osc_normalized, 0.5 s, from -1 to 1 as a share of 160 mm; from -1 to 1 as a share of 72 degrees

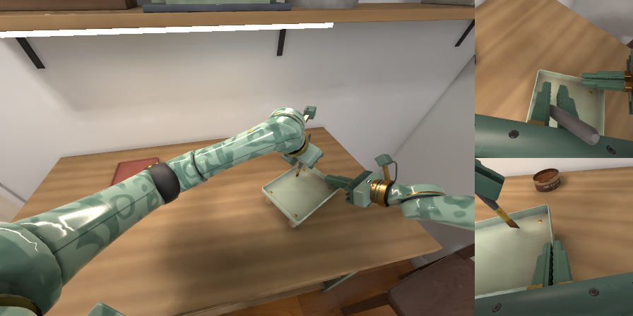R 619 -132 64, 50 73 -47, 82 -57 -1, 2. L 614 -40 133, 56 -37 -74, -57 -82 -1, 10. Base. Head 19 43. Camera 179 28 497, 69 24 -68, 33 -95 0

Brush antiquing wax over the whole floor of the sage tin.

[0.000, 0.000, 0.000, 0.000, 0.000, 0.000, 1.00, -0.273, -0.358, 0.001, 0.000, 0.000, 0.000, 1.00, 0.000, 0.000, 0.000, 0.000, 0.000]
